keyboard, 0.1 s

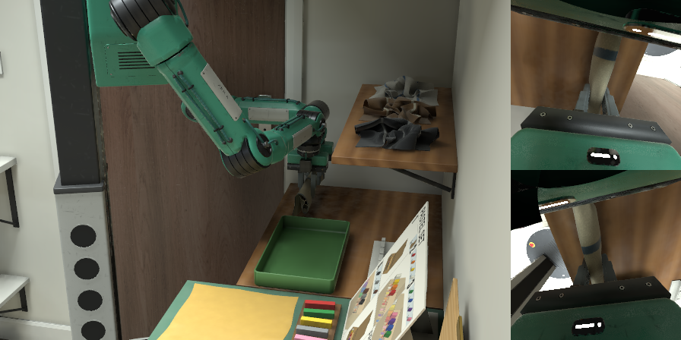R 142 763 1836, -1 100 -1, 97 1 -24, 22. L 168 766 1941, -1 100 -1, -97 -1 24, 22. Base. Camera 1629, 0 35 94, 100 1 0

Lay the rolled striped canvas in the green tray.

R> x7 L> x8
